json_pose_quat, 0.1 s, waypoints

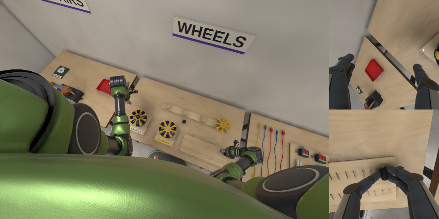R 297 -391 29, 0 0 -100, -10 -99 0, 12, tips 0 -15 146, 12 14 147, -12 15 147. L 488 404 217, 51 23 -83, -75 -34 -56, 126, tips 0 75 145, 12 -74 147, -12 -74 147. Base. Camera 89 16 1034, 39 11 -91, 27 -96 0
{"right": {"position": [0.297, -0.391, 0.029], "rotation": [0.002, 0.999, -0.051, 0.000], "gripper": 0.012, "thumb": [0.000, -0.015, 0.146], "index": [0.012, 0.014, 0.147], "middle": [-0.012, 0.015, 0.147]}, "left": {"position": [0.488, 0.404, 0.217], "rotation": [0.247, -0.803, 0.519, -0.159], "gripper": 0.126, "thumb": [0.000, 0.075, 0.145], "index": [0.012, -0.074, 0.147], "middle": [-0.012, -0.074, 0.147]}, "base": [0.000, 0.000, 0.000]}

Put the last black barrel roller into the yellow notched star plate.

{"right": {"position": [0.298, -0.384, 0.046], "rotation": [0.001, 0.999, -0.044, 0.001], "gripper": 0.000, "thumb": [0.000, -0.005, 0.142], "index": [0.012, 0.008, 0.144], "middle": [-0.012, 0.008, 0.145]}, "left": {"position": [0.488, 0.403, 0.217], "rotation": [0.244, -0.801, 0.522, -0.160]}}
